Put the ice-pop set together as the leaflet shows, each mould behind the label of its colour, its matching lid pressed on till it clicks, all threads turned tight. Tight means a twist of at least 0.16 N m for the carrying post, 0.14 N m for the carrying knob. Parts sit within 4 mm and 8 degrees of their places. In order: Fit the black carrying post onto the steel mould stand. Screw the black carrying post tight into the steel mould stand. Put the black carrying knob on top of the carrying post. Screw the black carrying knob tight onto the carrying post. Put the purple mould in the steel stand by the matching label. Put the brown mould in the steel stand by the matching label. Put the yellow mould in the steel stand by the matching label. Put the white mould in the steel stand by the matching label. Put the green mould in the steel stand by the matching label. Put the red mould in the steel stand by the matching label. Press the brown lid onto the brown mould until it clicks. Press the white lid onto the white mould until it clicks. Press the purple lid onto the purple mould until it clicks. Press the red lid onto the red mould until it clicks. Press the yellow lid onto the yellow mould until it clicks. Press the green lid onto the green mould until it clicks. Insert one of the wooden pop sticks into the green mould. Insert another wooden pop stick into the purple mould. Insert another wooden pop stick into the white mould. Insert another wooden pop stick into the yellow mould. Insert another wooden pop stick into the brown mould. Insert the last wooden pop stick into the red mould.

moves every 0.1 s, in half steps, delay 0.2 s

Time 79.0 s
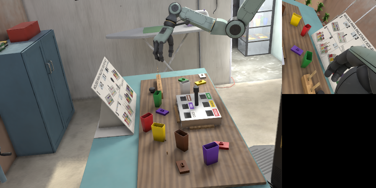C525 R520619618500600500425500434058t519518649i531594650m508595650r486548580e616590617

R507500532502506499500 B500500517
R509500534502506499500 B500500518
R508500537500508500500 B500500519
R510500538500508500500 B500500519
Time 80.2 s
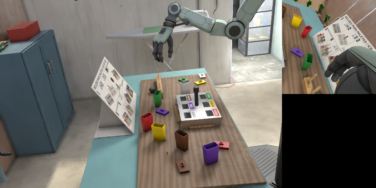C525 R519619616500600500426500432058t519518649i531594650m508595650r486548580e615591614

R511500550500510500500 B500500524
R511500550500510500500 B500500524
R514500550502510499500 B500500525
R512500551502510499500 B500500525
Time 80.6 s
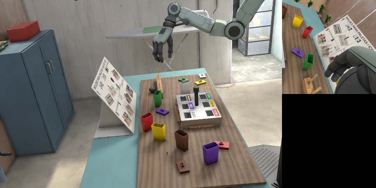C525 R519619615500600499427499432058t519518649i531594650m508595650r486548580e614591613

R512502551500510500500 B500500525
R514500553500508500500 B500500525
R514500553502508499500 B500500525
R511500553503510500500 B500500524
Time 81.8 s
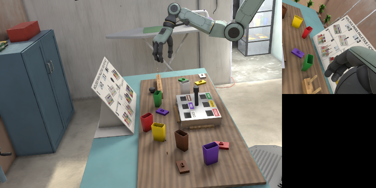C525 R519619615500600500427500432058t519518649i531594650m508595650r486548580e613592611

R513500549502510499500 B500500521
R510500545502510499500 B500500520
R510500545500508500500 B500500520
R511500543500508500500 B500500520
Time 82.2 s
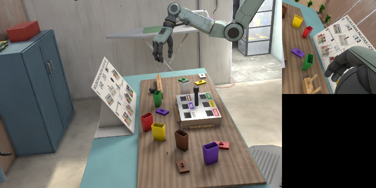C525 R519619615500600500427500432058t519518649i531594650m508595650r486548580e613592610

R509500541500508500500 B500500519
R509500541500508500500 B500500518
R511500540502506499500 B500500517
R510500538502506499500 B500500516
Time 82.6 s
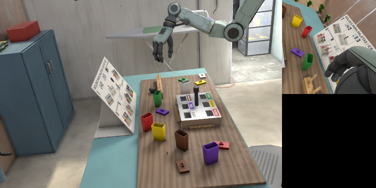C525 R519619616500600500427499432058t519518649i531594650m508595650r486548580e612592610

R508500537500508500500 B500500515
R507500535500508500500 B500500514
R507500532500506500500 B500500513
R508500529500504500500 B500500512
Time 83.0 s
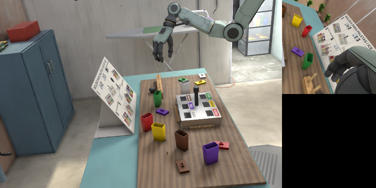C525 R519619616500600500426500433058t519518649i531594650m508595650r486548580e612592610

R508500527500504500500 B500500511
R507500525502504499500 B500500510
R506500523502504499500 B500500508
R504500522500504500500 B500500507
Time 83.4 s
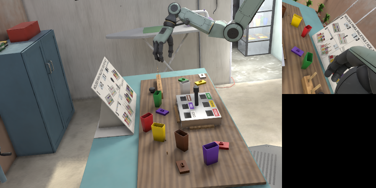C525 R519619617500600499426499433058t519518649i531594650m508595650r486548580e612592609

R503500520501504502500 B500500507
R504500515501504502500 B500500506
R504500512 B500500504
R504500512500502500500 B500500503
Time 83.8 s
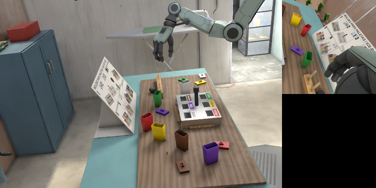C525 R520619619500600500426500433058t519518649i531594650m508595650r486548580e612592610

R503500510
R501500507
R501500507500502500500
hold
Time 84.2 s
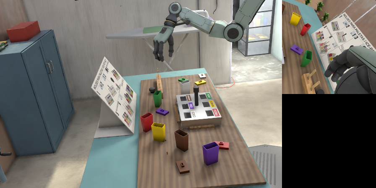C525 R520619620499600500425500434058t519518649i531594650m508595650r486548580e613592610

R501500502
hold
hold
R492500499500494500500
R480500498500486500500
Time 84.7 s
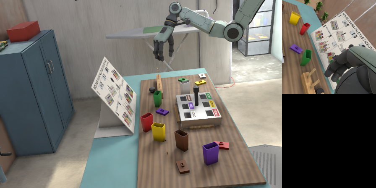C525 R520619621499600500424500434058t519518649i531594650m508595650r486548580e613592610

R468498497500478500500
R459500496500472500500
R453500496500468500500
R452500494500466500500
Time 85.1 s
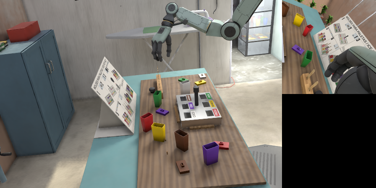C525 R516619620499600500431500427058t519518649i531594650m508595650r486548580e608589612

R451498495500466500500
R451498495500468500500
R453498496500468500500
R458498495500470500500
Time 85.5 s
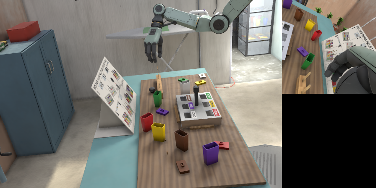C525 R506619619500600500452500412058t519518649i531594650m508595650r486548580e593579616

R466498496501476502500
R478498497501484502500
R489498499
R497498500498498501500
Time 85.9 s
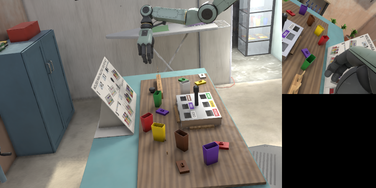C525 R497619618501600500473500404058t519518649i531594650m508595650r486548580e580564619

hold
hold
R498502501
R500508500e500508500
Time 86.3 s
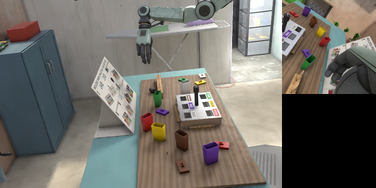C525 R495619618500600499476500403058t519518649i531594650m508595650r486548580e578561619

R500518500e502520499
R500530500e502534499
R500542500e500542500
R500552500e502544499
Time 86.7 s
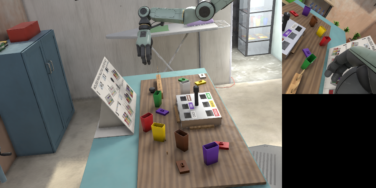C525 R495621618500600500476500403058t519518649i531594650m508595650r486548580e578563619

R500552500e500542500
R500544500e500542500
R500544500e500544500
R500544500e502544499
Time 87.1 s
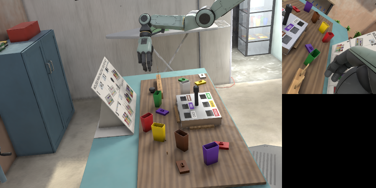C525 R495632618500600499476499403058t519518649i531594650m508595650r486548580e578572619

R500542500e502544499
R500542500e502544499
R500544500e502544499
R500542500e500544500
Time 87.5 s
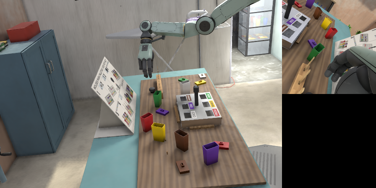C525 R495641618500600500476499403058t519518649i531594650m508595650r486548580e578582619

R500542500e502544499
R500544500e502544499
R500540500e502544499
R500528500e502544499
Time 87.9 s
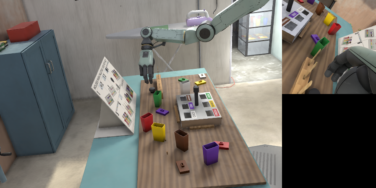C525 R495651618500600499476499403058t519518649i531594650m508595650r486548580e578592619

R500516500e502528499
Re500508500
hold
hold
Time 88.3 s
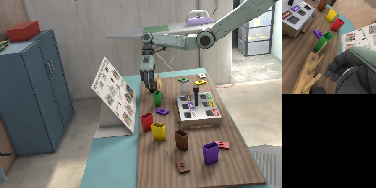C525 R495657618500600499476500403058t519518649i531594650m508595650r486548580e578600619

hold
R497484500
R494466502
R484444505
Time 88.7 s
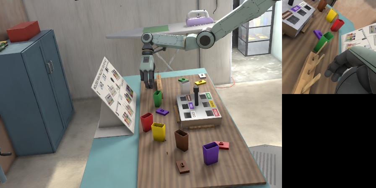C525 R495657618500600499476499403058t519518649i531594650m508595650r486548580e578600619

R477428506502500499500
R469418506
R467416506
R468416507
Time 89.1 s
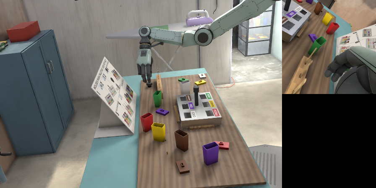C525 R492646619500600500476500403058t519518649i531594650m508595650r486548580e574595620

R472424507
R478440504
R485458504
R493480501
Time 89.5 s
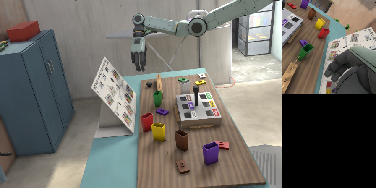C525 R485628621500600500476500403058t519518649i531594650m508595650r486548580e567581622

hold
R500502500
hold
R500504503
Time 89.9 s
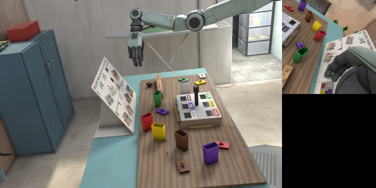C525 R483622621500600500476500403058t519518649i531594650m508595650r486548580e565575623

R505516509500506500500
R509532518500510500500
R515554532501516502500
R519570541501522502500
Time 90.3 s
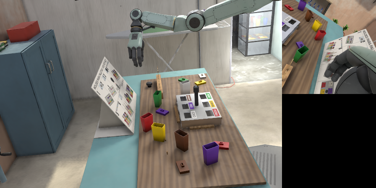C525 R483624622500600500475500403058t519518649i531594650m508595650r486548580e566577623

R521582547500524500500
R521584547500524500500
R521582547500526500500
R519576541501524502500
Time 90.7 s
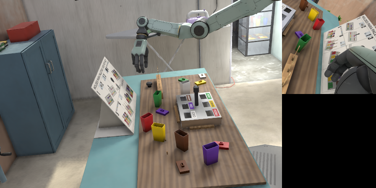C525 R487638630500600500460501408058t519518649i531594650m508595650r486548580e573589626

R513562530501516502500
R508544517501508502500
R503522508500504500500
hold
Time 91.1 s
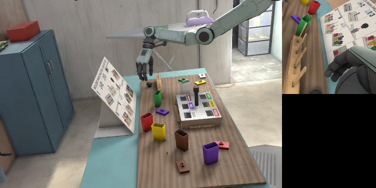C525 R491655639500600500446500416058t519518649i531594650m508595650r486548580e580597628

hold
R500500500
R500504500t500502500i500498500m500498500
R500518500t500506500i500495500m500494500
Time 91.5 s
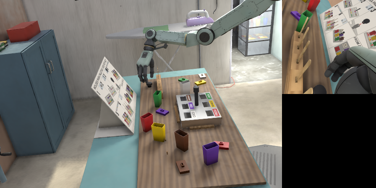C525 R491657640500600500444500417058t519518649i531594650m508595650r486548580e580598628

R500534500t500509500i500491500m500491500
R500540500t500510500i500490500m500490500
R500536500t500511500i500489500m500490500
R500522500t500509500i500494500m500495500
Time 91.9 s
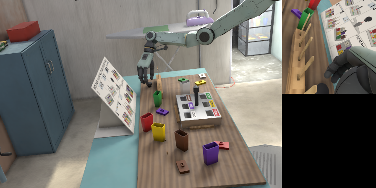C525 R492661640500600500444500417047t519523649i531589650m508589650r486548580e580598629

Rt500499500i500499500m500495500
Rt501504499i499497499m500498499r500500499
Rt501510497i499493498m500496498r500500496
Ri499494498
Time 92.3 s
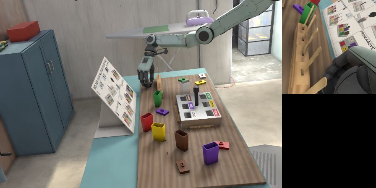C525 R492666640500600500444500417032t519530649i531582651m508581650r486548580e580597629

Rt501511498i499493499m500495499r500500496
Rr500500497
R500492500r500500497
R500486500r500501497
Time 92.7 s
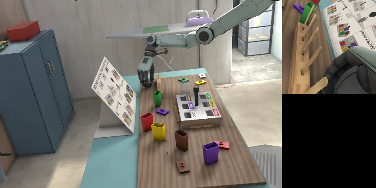C525 R492666640500600500444500417031t519531648i531581650m508580650r486549576e580597629

R500482500
R500482500r500501497
hold
Rr500501497
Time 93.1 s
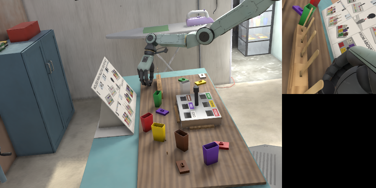C525 R492664640500600500444500417031t519530649i531580650m508580650r486549572e580598629

R500500500
hold
Rm500496498r500501499
R502494499e502496499
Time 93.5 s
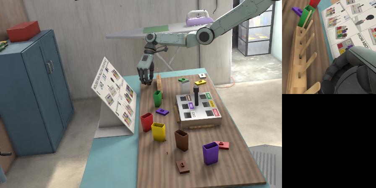C525 R491662640500600500444500417031t519530649i531580650m508580650r486551568e580597629

R500484500e502486499
R500474500e500472500
R500464500e500464500
R500454500e502464499
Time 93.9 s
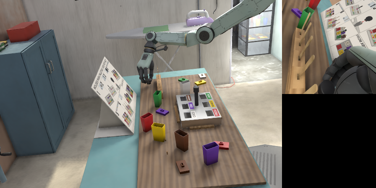C525 R491660640500600500444500417031t519530649i531580650m508580650r486552568e580596629

R502454499e502466499
R502458499e502464499
R500460500e500460500
R498460501e500460500
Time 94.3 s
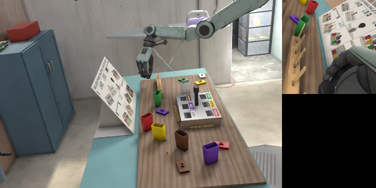C525 R492650640500600500444500417031t519530649i531580650m508580650r486552568e580589628

R500464500e500462500
R500466500e500462500
R500464500e500462500
R500464500e500462500
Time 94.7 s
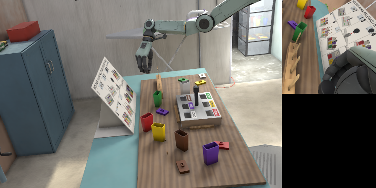C525 R491642640500600500444500417031t519530649i531580650m508580650r486552568e580580628

R500462500e502462499
R500462500e500462500
R500462500e500462500
R500462500e500462500
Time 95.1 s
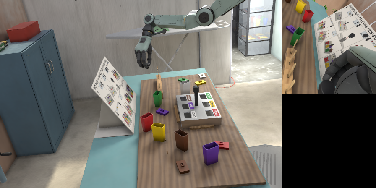C525 R491634640500600500444500417031t519530649i531580650m508580650r486552568e580572628

R500462500e502464499
R500464500e502464499
R500464500e500464500
R500464500e500464500
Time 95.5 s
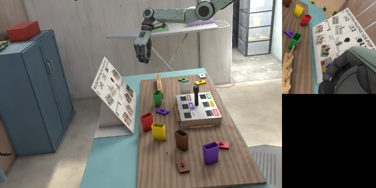C525 R491625640500600500444500417031t519530649i531580650m508580650r486552568e580563628

R500466500e500464500
R500466500e502464499
R500466500e500464500
R500472500e500464500
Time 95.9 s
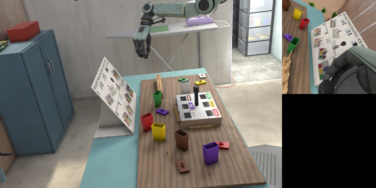C525 R491618640500600500444500417031t519530649i531580650m508580650r486552568e580556629

R500482500e500468500
Re500482500
R500498500
hold
